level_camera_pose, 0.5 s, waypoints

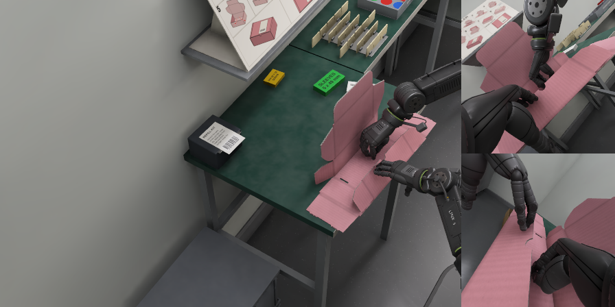R 307 1420 1180, -9 100 -4, -87 -10 -48, 0, tips 9 35 101, 18 40 105, 2 41 104, -11 42 102, -23 43 92. L 349 1399 1070, -23 94 26, 63 35 -69, 81, tips 13 10 103, 18 -88 105, 3 -92 105, -10 -91 102, -24 -88 86. Base. Camera 2234, -6 76 65, 100 8 0
R577855545491600496413490452000t500500500i500500500m500500500r500500500l500500500 L587850518477594526563535431081t500500500i500500500m500500500r500500500l500500500 B500500500

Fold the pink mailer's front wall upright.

R578856545492600496413491452000t500502501i500500499m500501502 L586839514486597518560523424081t501500500i500499500m500499500
